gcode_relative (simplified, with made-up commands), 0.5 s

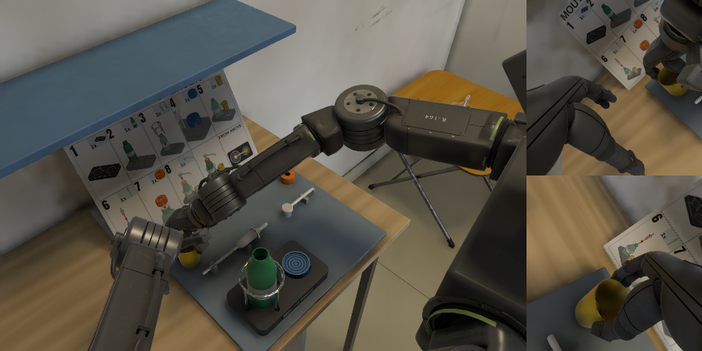R 599 111 65, 0 0 -100, 96 27 0, 45, tips 13 9 105, 20 67 105, 5 67 105, -8 34 48, -18 35 43. L 532 233 183, 0 0 -100, -97 23 0, 78, tips 13 6 105, 20 -85 106, 5 -84 105, -9 -33 55, -18 -33 50. Base. Camera 121 422 800, 46 -55 -70, -78 -62 -3

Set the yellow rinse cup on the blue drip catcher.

T1 G91 G1 X-25.8 Y-14.7 Z42.1 A-0.1 B0.0 C3.0 S30.2
T1 M100 (ring) 0.1 0.9 -0.9
T2 G91 G1 X0.1 Y0.3 Z-0.1
